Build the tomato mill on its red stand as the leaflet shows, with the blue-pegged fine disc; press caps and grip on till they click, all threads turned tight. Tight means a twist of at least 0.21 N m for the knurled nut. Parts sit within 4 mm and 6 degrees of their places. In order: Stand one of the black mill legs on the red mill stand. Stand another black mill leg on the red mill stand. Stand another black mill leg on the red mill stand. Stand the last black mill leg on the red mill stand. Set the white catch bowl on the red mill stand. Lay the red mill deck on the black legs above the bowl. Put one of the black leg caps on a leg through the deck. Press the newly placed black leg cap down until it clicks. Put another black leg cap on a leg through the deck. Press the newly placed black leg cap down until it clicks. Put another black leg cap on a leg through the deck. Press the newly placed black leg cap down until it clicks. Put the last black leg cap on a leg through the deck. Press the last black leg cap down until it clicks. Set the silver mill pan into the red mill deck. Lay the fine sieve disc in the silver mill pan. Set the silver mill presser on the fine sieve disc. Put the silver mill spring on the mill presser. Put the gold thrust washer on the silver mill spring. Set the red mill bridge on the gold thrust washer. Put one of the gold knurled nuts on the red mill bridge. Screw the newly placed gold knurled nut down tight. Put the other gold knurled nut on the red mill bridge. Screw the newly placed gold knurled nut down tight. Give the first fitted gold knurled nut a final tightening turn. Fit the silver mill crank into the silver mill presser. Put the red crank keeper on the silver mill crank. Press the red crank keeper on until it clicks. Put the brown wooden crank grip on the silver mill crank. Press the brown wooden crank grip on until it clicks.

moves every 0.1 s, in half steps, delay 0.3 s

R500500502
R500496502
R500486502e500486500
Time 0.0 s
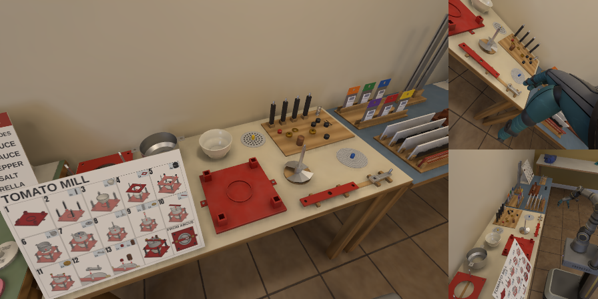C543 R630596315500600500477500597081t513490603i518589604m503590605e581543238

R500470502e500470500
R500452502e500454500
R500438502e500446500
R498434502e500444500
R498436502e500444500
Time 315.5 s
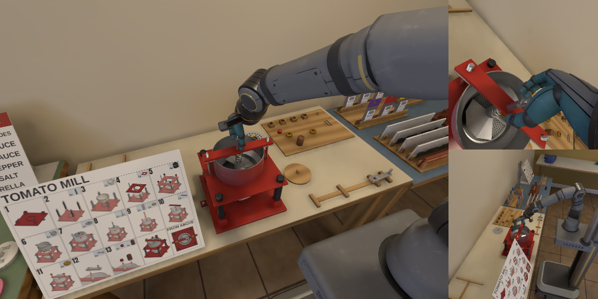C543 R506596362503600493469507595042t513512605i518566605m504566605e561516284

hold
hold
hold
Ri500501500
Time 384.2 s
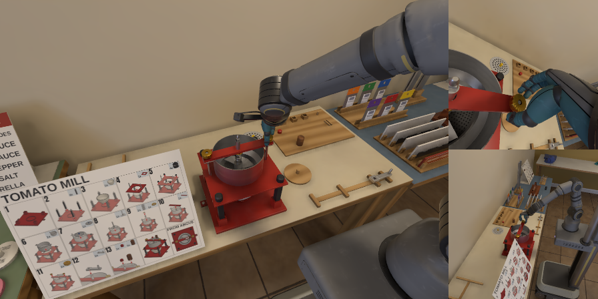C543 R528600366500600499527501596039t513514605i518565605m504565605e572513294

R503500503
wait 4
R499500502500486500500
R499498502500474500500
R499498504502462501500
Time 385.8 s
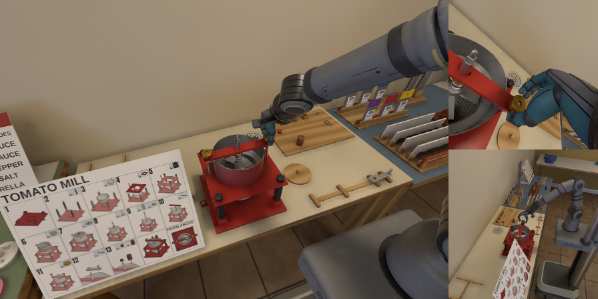C543 R528600367501600500481500598039t513514605i518565605m504565605e578511291

hold
R500502500t500506500i500494500m500495500
R500502500497500501500t500511500i500489500m500489500
Rt500512500i500488500m500489500
Rt500501500i500494500m500492500
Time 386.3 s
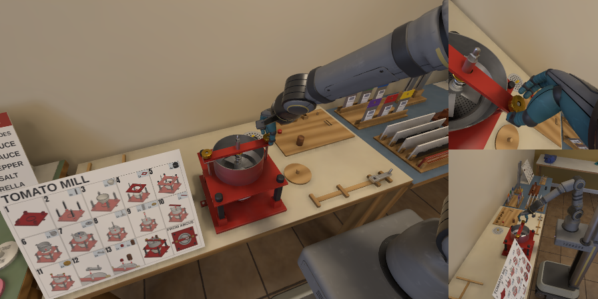C543 R528600367501600501479500598038t513514605i518565605m504565605e578511291

R501500503500500500500t500506498i500497499m500502500
Rt502519494i499491496m500500498
Rt503530488i499485493m500497497
Rt503527489m500495497
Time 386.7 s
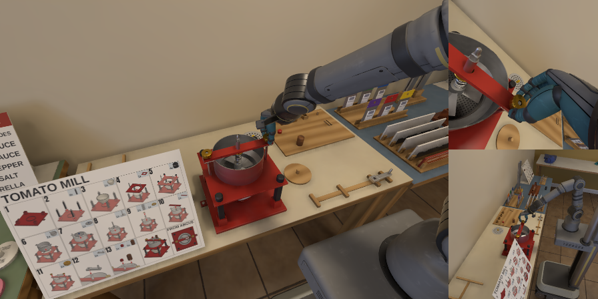C543 R527600367500600500479500598024t513519605i518556606m504555605e578511291

Rt503528489i500481493m500492498
Rt502527490i500480493
Ri499480493
Rt502527489
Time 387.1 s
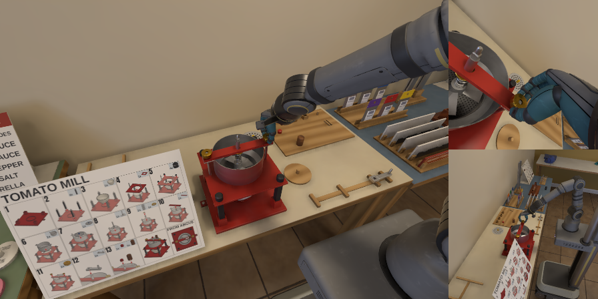C543 R527601366500600500479500598021t513523604i517557605m503556604e578511291

R501500503500506500500
R501500503500516500500
R501500503500526500500
R501500503500534500500
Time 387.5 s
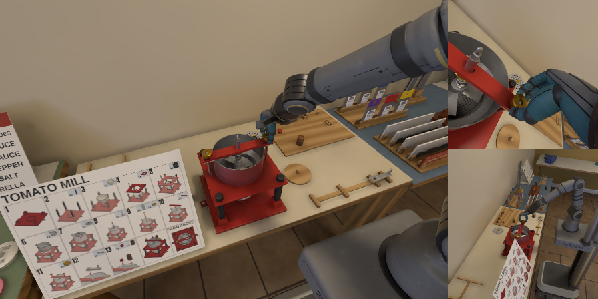C543 R527601367500600500479500598020t513522604i518556605m503554604e578511291

R502500501500530500500
hold
R503500503500510500500t506528489
R503500503
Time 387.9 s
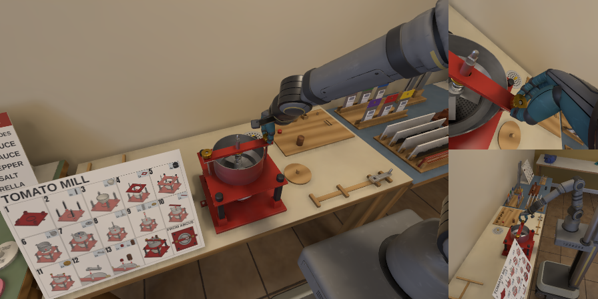C543 R527601367500600500493500600020t511523604i518555605m503554604e576512292

hold
Rt508528489
R503500503500502500500
R503500503500512500500
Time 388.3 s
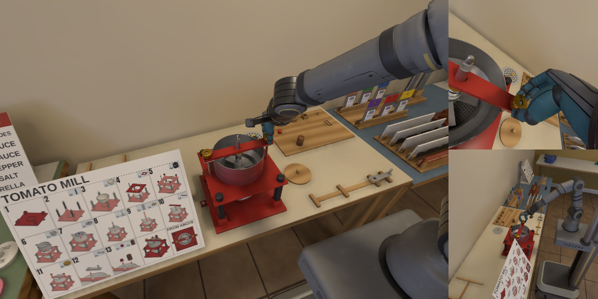C543 R527601366500600500499500600020t509523604i518555605m503555604e576512292

R502500501500522500500
R502500501500530500500t509528489
R502500501500534500500
R501500503500526500500
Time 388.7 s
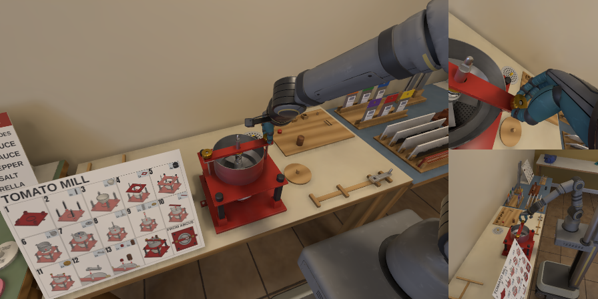C543 R527601367500600500503500600019t509523604i518555605m503555604e575512292

Rt512528489
hold
hold
hold
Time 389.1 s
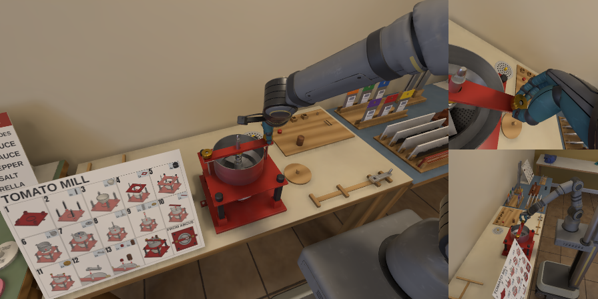C543 R527601366500600500518500598019t508523604i518554605m503555604e573513293

R503498503500508500500t514528488m500493497
R504498501500518500500
R502498501500528500500
R501500503500534500500
R501500503500532500500t515528488
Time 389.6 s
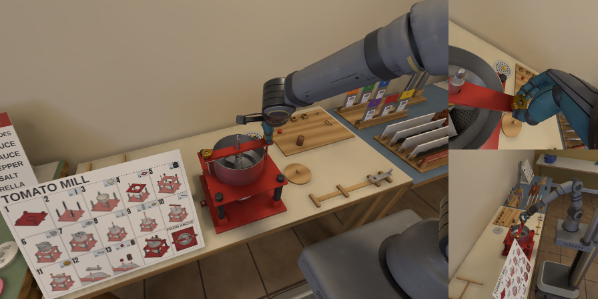C543 R527601366500600500521500598019t508523604i518554605m503554604e573513293

hold
Rt517528488
hold
Rt518529487
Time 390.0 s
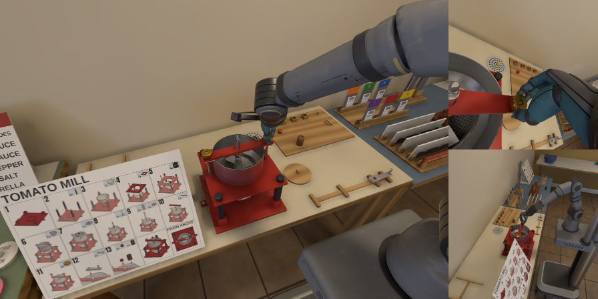C543 R527601366500600500536500593019t507523604i519554605m503554604e570514295

hold
Rt514522492i498486495m500495498
R501498503t506508499i499495499m500498500
Rt500499500i500501500m500501500
R501496503t500499500
Rt501499500i500502500m500502500
Rt502498500i500502500m500503500
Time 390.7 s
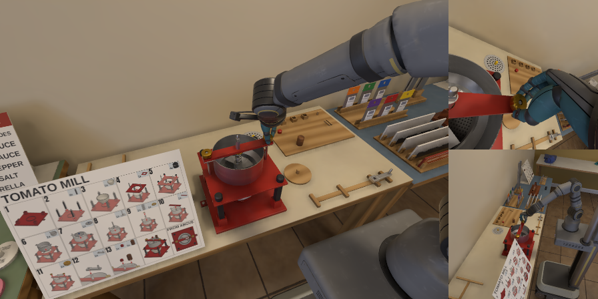C543 R528601366500600500537500593020t506522604i519555605m503555604e570514295

Rt503494500i500506500m500506500
Rt505492500i500508500m500508500
Rt506493500i499506500
R502498501t504499501i499502501m501502501
